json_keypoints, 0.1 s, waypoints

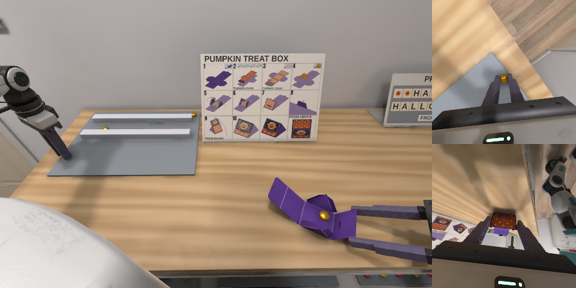R 491 -129 44, -2 81 -58, -100 -3 0, 75. L 275 717 25, 0 0 -100, -3 100 0, 23. Base. Head 31 43. Camera 141 43 500, 63 38 -68, 52 -86 0
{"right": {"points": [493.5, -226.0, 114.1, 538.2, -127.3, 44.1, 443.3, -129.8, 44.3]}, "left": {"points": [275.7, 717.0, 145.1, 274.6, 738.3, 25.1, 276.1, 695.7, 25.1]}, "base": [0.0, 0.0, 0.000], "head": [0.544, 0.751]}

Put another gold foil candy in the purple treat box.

{"right": {"points": [493.5, -225.9, 114.1, 536.2, -127.3, 43.9, 445.3, -129.7, 44.1]}, "left": {"points": [284.0, 689.8, 218.2, 283.3, 709.8, 98.1, 284.6, 669.5, 98.2]}, "base": [0.2, 0.1, 0.000], "head": [0.531, 0.747]}
